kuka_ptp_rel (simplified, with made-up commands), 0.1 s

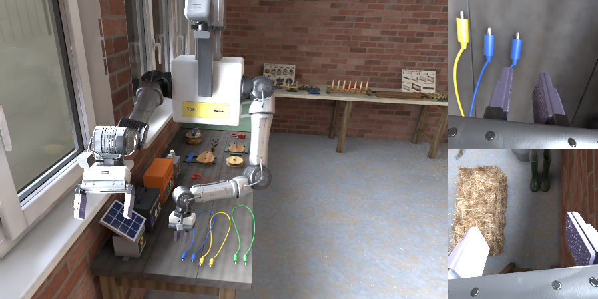R joints 72 -2 -18 44 13 -69 5, 825 -116 491, 70 12 -71, 18 -98 1, 94. L joints 25 5 -64 85 13 -85 59, 415 -44 76, 22 -1 -97, -5 -100 0, 28. Torso joints 521. Base. Camera 1369 198 919, -91 -8 -42, -10 99 3

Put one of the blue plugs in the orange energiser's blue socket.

L: PTP_REL {A1 -0.49, A2 0.22, A3 -0.39, A4 -1.40, A5 -2.36, A6 2.86, A7 0.97}
